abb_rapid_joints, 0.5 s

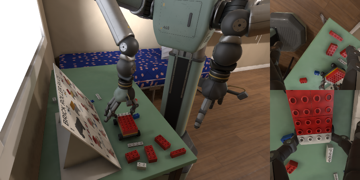R joints 106 4 -133 99 -47 7 -145, 485 -30 56, 4 -1 -100, 84 -54 4, 57, tips 0 -39 144, 23 85 142, 0 36 145, -23 78 145. L joints 117 60 -122 133 -75 4 -22, 386 286 167, 0 -1 -100, 100 -3 0, 126, tips 0 74 145, 23 -103 129, 0 -73 147, -23 -103 129. Torso joints 682. Base. Camera 927 355 530, -70 -51 -50, -62 79 5
T_ROB_R: MoveAbsJ [105.7,3.7,-133.0,99.1,-47.3,7.4,-144.6], vmax, fine, tool0;
T_ROB_R: g_MoveTo 57.1;
T_ROB_R: Set_thumb [0.0,-38.8,144.0];
T_ROB_R: Set_index [23.0,85.4,142.4];
T_ROB_R: Set_middle [0.0,36.0,145.1];
T_ROB_R: Set_ring [-23.0,77.7,144.9];
T_ROB_L: MoveAbsJ [116.6,60.2,-122.5,132.6,-74.6,3.7,-22.3], vmax, fine, tool0;
T_ROB_L: g_MoveTo 126.1;
T_ROB_L: Set_thumb [0.0,74.5,145.1];
T_ROB_L: Set_index [23.0,-102.5,129.3];
T_ROB_L: Set_middle [0.0,-72.6,146.7];
T_ROB_L: Set_ring [-23.0,-102.5,129.3];
Set_torso [682.2];
Set_base [0.0,0.0,0.0];

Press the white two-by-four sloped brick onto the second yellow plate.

T_ROB_R: MoveAbsJ [106.4,3.8,-132.3,100.1,-47.8,7.4,-143.4], vmax, fine, tool0;
T_ROB_R: g_MoveTo 61.4;
T_ROB_R: Set_thumb [0.0,-42.4,143.9];
T_ROB_R: Set_index [23.0,85.6,142.4];
T_ROB_R: Set_middle [0.0,38.7,145.2];
T_ROB_R: Set_ring [-23.0,80.0,144.0];
T_ROB_L: MoveAbsJ [106.6,39.6,-121.0,117.6,-66.8,3.0,-26.0], vmax, fine, tool0;
T_ROB_L: g_MoveTo 94.7;
T_ROB_L: Set_thumb [0.0,58.2,145.4];
T_ROB_L: Set_index [23.0,-102.8,129.3];
T_ROB_L: Set_middle [0.0,-52.5,146.9];
T_ROB_L: Set_ring [-23.0,-102.8,129.3];
Set_base [0.0,0.1,0.0];
